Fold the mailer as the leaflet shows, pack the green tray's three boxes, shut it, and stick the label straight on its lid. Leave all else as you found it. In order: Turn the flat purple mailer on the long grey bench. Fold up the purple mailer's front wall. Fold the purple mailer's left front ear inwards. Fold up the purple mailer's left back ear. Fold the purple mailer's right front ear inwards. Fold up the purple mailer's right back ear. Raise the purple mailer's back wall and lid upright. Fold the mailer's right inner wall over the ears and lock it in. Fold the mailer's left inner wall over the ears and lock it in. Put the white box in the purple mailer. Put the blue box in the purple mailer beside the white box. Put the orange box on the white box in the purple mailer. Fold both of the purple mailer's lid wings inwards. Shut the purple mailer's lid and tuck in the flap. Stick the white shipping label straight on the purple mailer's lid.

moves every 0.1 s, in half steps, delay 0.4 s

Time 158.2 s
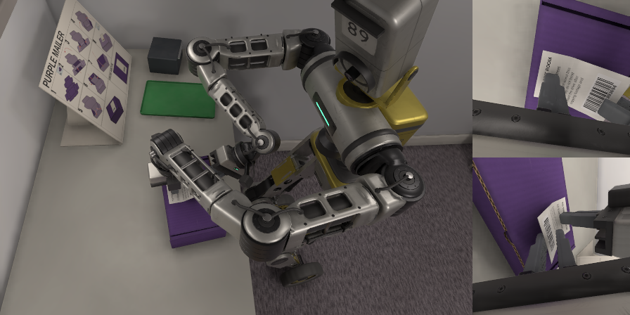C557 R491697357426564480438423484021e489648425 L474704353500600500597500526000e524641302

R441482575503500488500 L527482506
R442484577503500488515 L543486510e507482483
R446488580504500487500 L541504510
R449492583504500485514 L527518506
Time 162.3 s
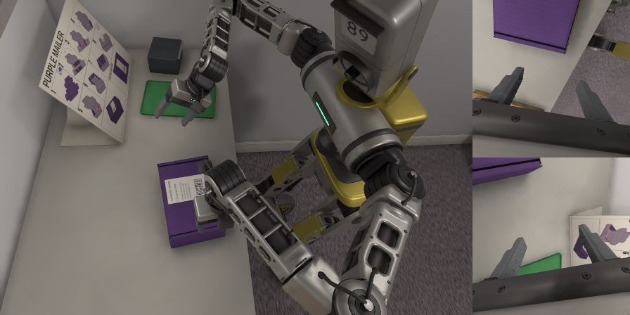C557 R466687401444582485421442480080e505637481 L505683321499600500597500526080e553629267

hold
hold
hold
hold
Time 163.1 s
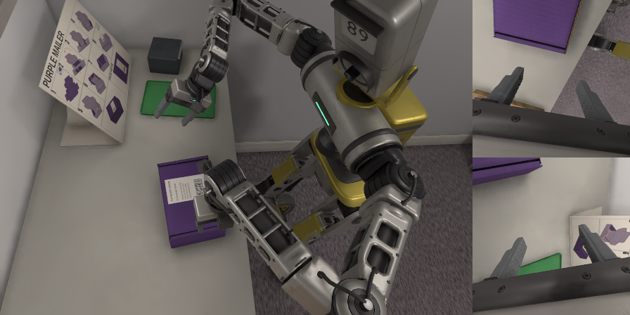C557 R466687401444582485421442480080e505637481 L505683321500600500597500526080e553629267

done
